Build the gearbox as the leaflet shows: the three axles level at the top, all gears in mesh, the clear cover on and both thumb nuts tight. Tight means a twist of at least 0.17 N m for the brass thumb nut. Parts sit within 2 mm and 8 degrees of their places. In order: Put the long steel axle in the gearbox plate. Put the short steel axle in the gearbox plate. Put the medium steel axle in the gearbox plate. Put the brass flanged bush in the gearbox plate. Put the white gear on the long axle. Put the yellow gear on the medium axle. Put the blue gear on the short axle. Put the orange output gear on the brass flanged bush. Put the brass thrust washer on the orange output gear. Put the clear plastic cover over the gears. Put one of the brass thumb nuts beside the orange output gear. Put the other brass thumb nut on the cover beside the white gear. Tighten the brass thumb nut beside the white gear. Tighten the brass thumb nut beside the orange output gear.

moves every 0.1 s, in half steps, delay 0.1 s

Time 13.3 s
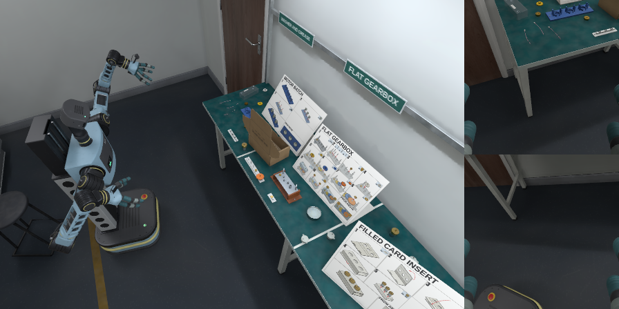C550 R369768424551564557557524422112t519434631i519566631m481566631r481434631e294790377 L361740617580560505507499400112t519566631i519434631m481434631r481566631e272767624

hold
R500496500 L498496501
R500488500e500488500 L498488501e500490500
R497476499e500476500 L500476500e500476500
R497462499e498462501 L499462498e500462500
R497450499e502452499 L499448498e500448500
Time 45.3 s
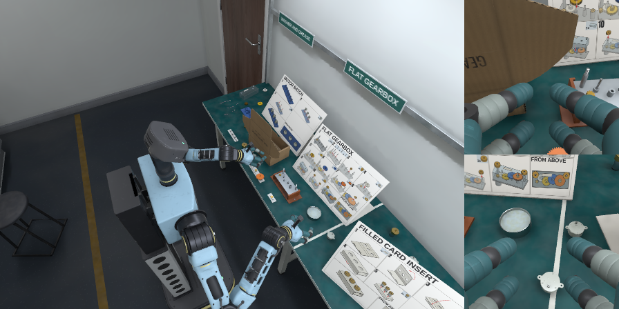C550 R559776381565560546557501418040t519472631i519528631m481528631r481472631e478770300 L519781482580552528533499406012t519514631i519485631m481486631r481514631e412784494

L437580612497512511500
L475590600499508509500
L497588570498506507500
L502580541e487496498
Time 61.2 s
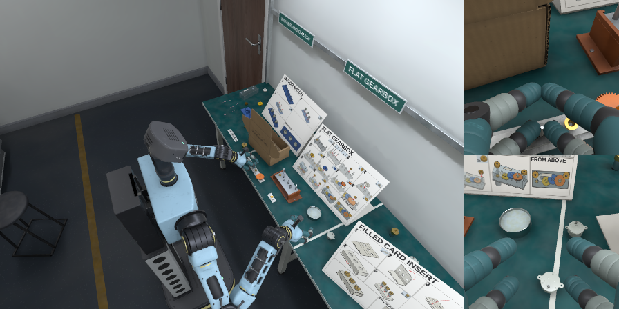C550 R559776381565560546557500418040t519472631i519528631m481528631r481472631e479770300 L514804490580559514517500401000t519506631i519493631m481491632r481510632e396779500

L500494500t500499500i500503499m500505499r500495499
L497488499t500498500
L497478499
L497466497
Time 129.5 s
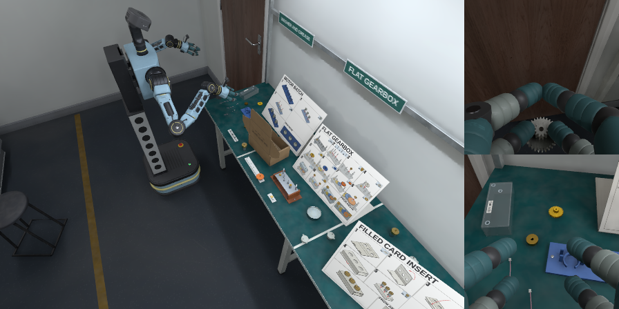C550 R487777611566560545556500417038t519473631i519528631m481527631r481472631e407771530 L417776749583551522525500403000t519507631i519493631m481486631r481513631e299769726

R570568562501554496500t500503500i500496500m500496500r500504500
R572584570500564494500t500503501i500496501m500496501r500504501
R571586572502564493500t500503501i500498501m500498501r500502501
R559572567502554493500t500504501i500497501m500497501r500503501
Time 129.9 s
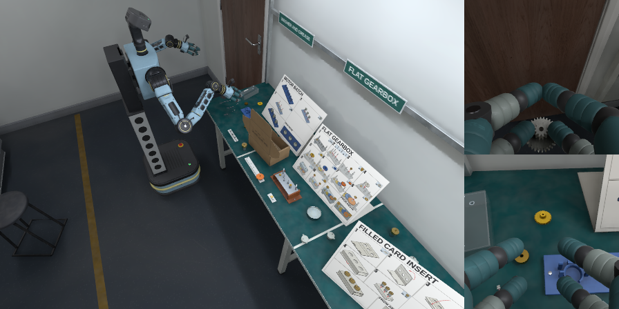C550 R499788619576560525530500405026t519478631i519521631m481521631r481479631e415783551 L417776749583552522525500403000t519507631i519493631m481486631r481513631e299769726

R547552556500540494500t500507498i500489497m500489497r500511497
R529530539t500517493i500475489m500475489r500525489
R515514520499512498500t500501500i500500501m500500501r500500501
Rt500495502i500507503m500507503r500493503
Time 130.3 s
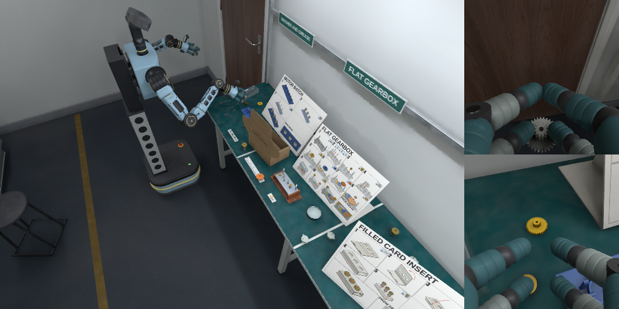C550 R507796627581558509511500401008t519487629i519511628m481511628r481489628e416786564 L417776749583552522525500403000t519507631i519493631m481486631r481513631e299769726

Rm500511504r500489504
hold
hold
R523500501501500491500i500501500e510494499
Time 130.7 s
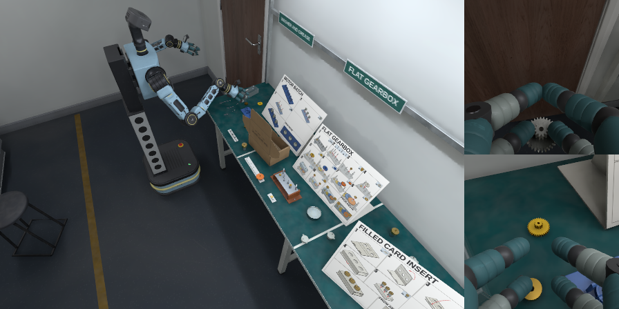C550 R507797628581558507508500400018t519483631i519516631m481517631r481483631e417786567 L417776749583551522525500403000t519507631i519493631m481486631r481513631e299769726

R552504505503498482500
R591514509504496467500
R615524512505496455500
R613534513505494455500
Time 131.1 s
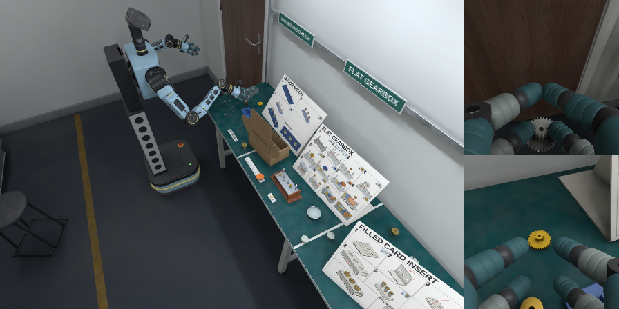C550 R516797629587549508509500400019t519482631i519517631m481518631r481482631e420785569 L417776749583551522525500403000t519507631i519493631m481486631r481513631e299769726

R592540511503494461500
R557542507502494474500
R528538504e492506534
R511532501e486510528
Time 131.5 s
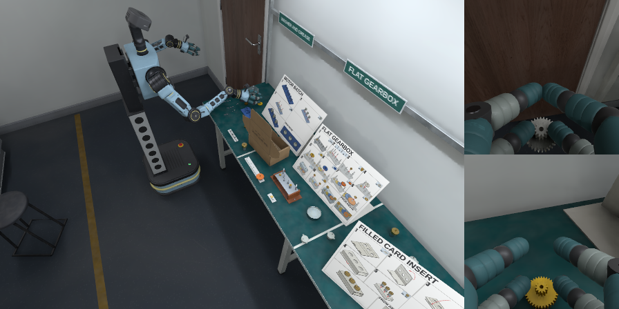C550 R530802631594532510511500401019t519482631i519517631m481518631r481482631e421785574 L417776749583552522525500403000t519507631i519493631m481486631r481513631e299769726

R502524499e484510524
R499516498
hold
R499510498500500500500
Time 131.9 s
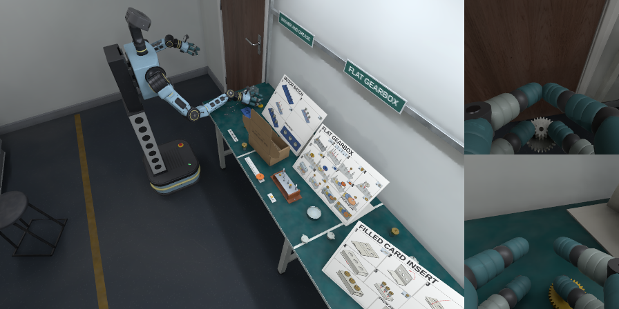C550 R532805631595529511512500401019t519482631i519517631m481518631r481482631e420786577 L417776749583551522525500403000t519507631i519493631m481486631r481513631e299769726

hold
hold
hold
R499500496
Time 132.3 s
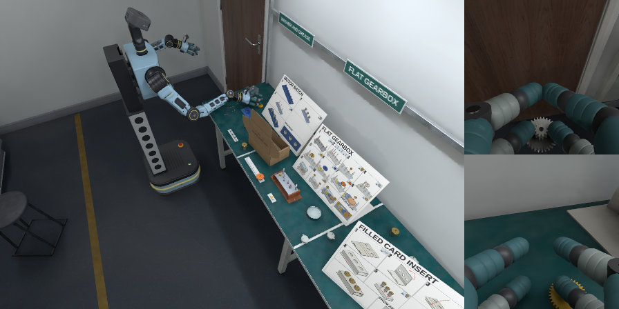C550 R532805631595528511512499401019t519482631i519517631m481518631r481482631e419786578 L417776749583551522525500403000t519507631i519493631m481486631r481513631e299769726

R500490494503506503500
R502486485501518504500m500499501
R501486477501532504500
R501492470501542504500
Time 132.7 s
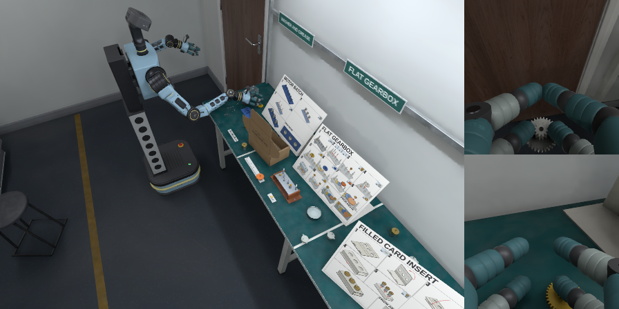C550 R532804630595530505505500400019t519482631i519517631m481517631r481482631e419786580 L417776749583552522525500403000t519507631i519493631m481486631r481513631e299769726

R501500468501546504500
R500512475501538504500m500500499
R499520484
R497524490501514502500
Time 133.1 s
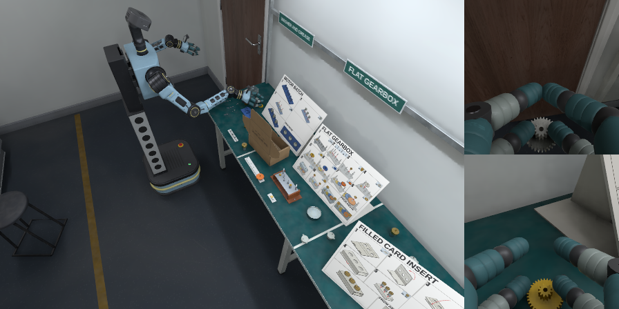C550 R532805626594532487486500401019t519482631i519517631m481517631r481482631e419785586 L417776749583551522525500403000t519507631i519493631m481486631r481513631e299769726

R499518496
R497512499
hold
hold
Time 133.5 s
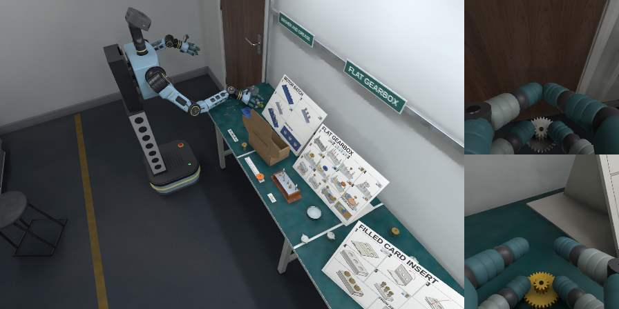C550 R532807625593532483482500402019t519482631i519517631m481517631r481483631e420785588 L417776749583551522525500403000t519507631i519493631m481486631r481513631e299769726

Rm500501501
hold
hold
R501502496
R503500495
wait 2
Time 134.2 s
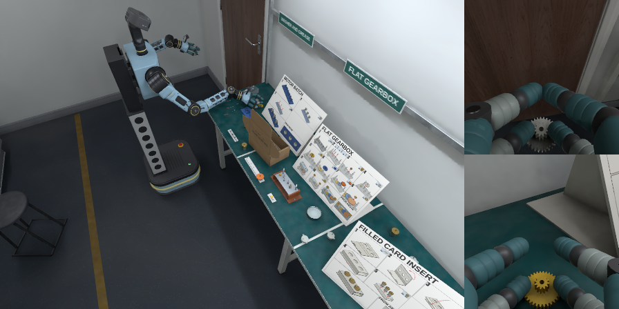C550 R532807625593532483482500402019t519482631i519517631m481518631r481483631e420785589 L417776749583551522525500403000t519507631i519493631m481486631r481513631e299769726

R501500496r500499501
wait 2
Rt500505500i500495500m500494500r500505500
Rr500506500
Rt500505500i500495500m500494500r500506500
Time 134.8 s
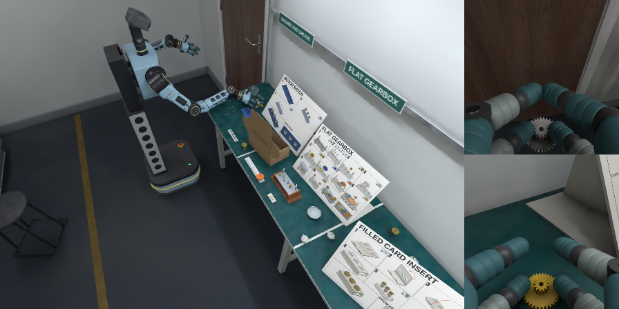C550 R532807625593532483482500402018t519483631i519517631m481517631r481483632e420785588 L417776749583551522525500403000t519507631i519493631m481486631r481513631e299769726

Rt500505500i500495500m500494500r500506500
Rt500505500i500495500m500499499r500501499
Rt500505500i500495500m500499499
Rt500505500i500495500
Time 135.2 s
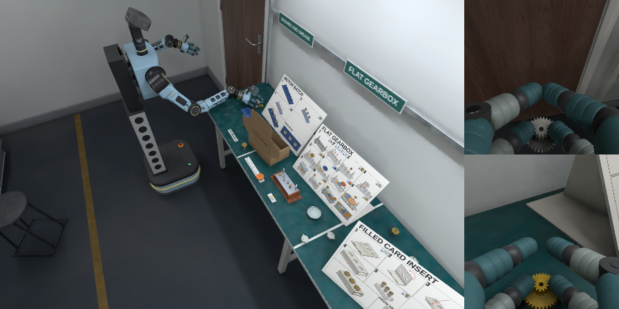C550 R532807625593532483482500402005t519490631i519511631m481513632r481486632e420785588 L417776749583551522525500403000t519507631i519493631m481486631r481513631e299769726

Rt500503500m500498499r500503499
Rt500500499i500499499m500497499r500504499
Rt500499499
hold
hold
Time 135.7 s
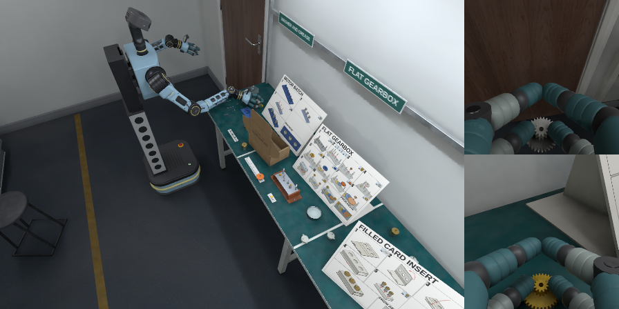C550 R533807625593532483482500402000t519492630i519507631m481513631r481486631e420785588 L417776749583551522525500403000t519507631i519493631m481486631r481513631e299769726

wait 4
R499498498
R499494498
R497488497
R497476497500498500500m500497499
R492462494500494500500
R479438488502484499500e486514454
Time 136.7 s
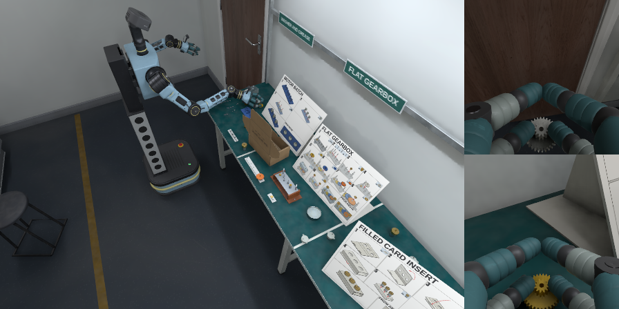C550 R532805625593532483482500402000t519492630i519507631m481513631r481486631e420785588 L417776749583551522525500403000t519507631i519493631m481486631r481513631e299769726

R460414481502472499500e475522422
R429398468502456499500e459524377
R399390458501440497500e448512334
R371396450499430498500e438486295
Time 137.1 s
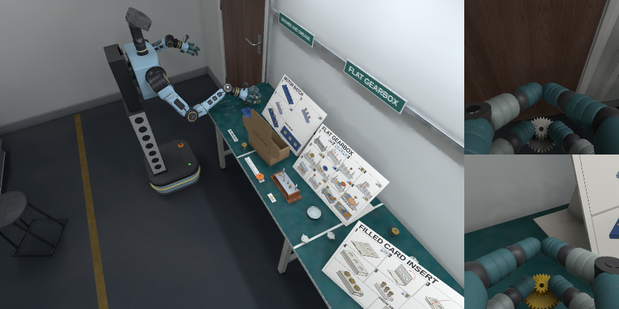C550 R526793622594533498497501400000t519492630i519507631m481513631r481486631e416788578 L417776749583551522525500403000t519507631i519493631m481486631r481513631e299769726

R352408448499422496500e432450272
R339428448499422498500e424412270
R339444454499428498500e418382285
R355460466500440500500e422380332
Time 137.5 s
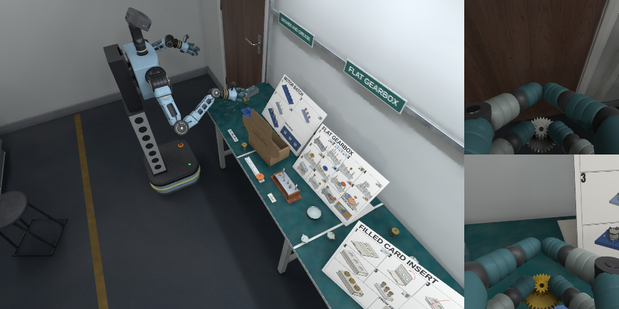C550 R504780613589531534535501406000t519492630i519507631m481513631r481486631e406784545 L417776749583551522525500403000t519507631i519493631m481486631r481513631e299769726

R384474478500456500500e432396383
R424484490500472500500e456432434
R459492496
hold
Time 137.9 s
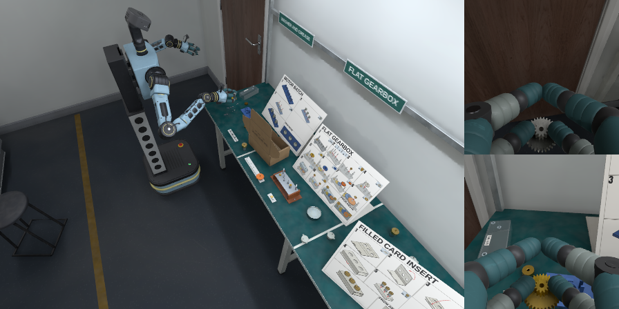C550 R487776609579531553555501417000t519492630i519507631m481513631r481486631e394768523 L417776749583551522525500403000t519507631i519493631m481486631r481513631e299769726

hold
hold
hold
hold
B495495500
